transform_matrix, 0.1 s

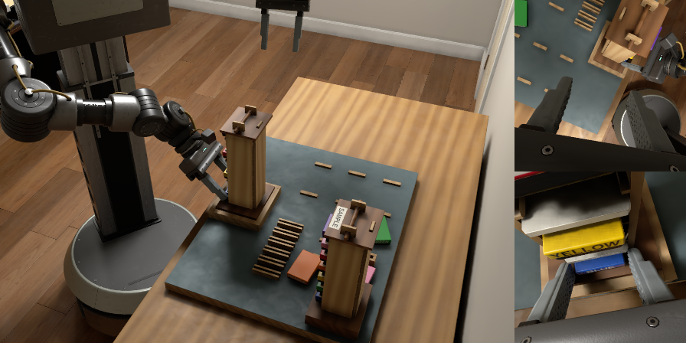R 541 133 887, 53 44 -72, 64 -77 0, 56. L 509 286 1204, 33 -26 -91, -62 -79 0, 57. Base. Camera 1441 -274 1756, -67 36 -64, 48 88 0
right matrix: 0.557 0.635 0.535 0.541 0.458 -0.772 0.440 0.133 0.693 -0.001 -0.721 0.887; gripper: 0.056
left matrix: 0.711 -0.619 0.335 0.509 -0.560 -0.786 -0.262 0.286 0.425 -0.001 -0.905 1.204; gripper: 0.057
base: 0.000 0.000 0.000

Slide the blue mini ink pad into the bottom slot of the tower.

right matrix: 0.558 0.635 0.533 0.540 0.457 -0.772 0.441 0.133 0.692 -0.003 -0.722 0.887; gripper: 0.062
left matrix: 0.711 -0.619 0.335 0.509 -0.560 -0.786 -0.262 0.286 0.425 -0.001 -0.905 1.203
